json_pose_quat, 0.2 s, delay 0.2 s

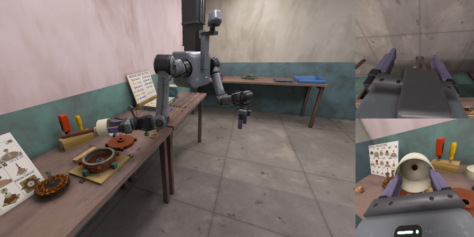R 8 -786 1006, -71 -69 -9, -70 72 0, 71. L 462 -44 874, 0 0 -100, 7 -100 0, 94. Base. Camera 810 -1155 1374, -60 70 -38, 77 64 -3
{"right": {"position": [0.008, -0.786, 1.006], "rotation": [0.625, 0.278, -0.684, 0.253], "gripper": 0.071}, "left": {"position": [0.462, -0.044, 0.874], "rotation": [0.000, -0.999, -0.034, -0.002], "gripper": 0.094}, "base": [0.000, 0.000, 0.000]}

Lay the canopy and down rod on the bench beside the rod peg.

{"right": {"position": [-0.006, -0.764, 1.008], "rotation": [0.636, 0.263, -0.684, 0.243], "gripper": 0.094}}
